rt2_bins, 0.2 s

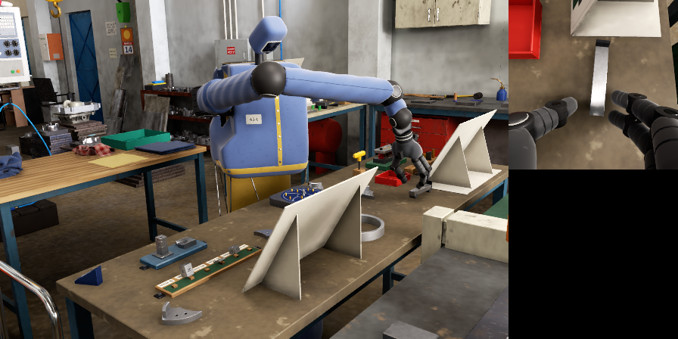R 542 481 929, -20 30 -93, 81 58 1, 44, tips 0 -34 176, 15 34 179, -15 33 178. Base. Camera 2210 -333 1460, -96 13 -25, 14 99 -4

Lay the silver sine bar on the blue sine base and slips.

0 122 146 132 128 128 123 180 128 128 128 128 128 128 128 128 128 128 128 128
